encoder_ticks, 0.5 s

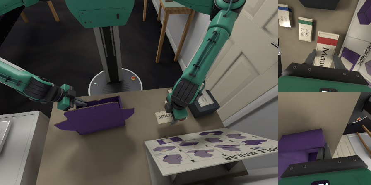R joints 83 55 -112 110 106 -39 -52, 504 -167 54, -2 58 -81, -100 -4 0, 3. L joints 92 36 -114 83 95 -68 -45, 663 236 77, 0 0 -100, 100 -1 0, 58. Torso joints 659. Base. Camera 887 5 670, -53 16 -83, 22 98 4
2995,2668,774,3296,3255,1607,1452,3,3099,2454,752,2993,3127,1276,1539,58,659,0,0,2048

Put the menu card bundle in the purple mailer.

2998,2670,775,3299,3256,1603,1454,0,3152,2409,750,3164,3113,1260,1762,54,656,0,0,2048
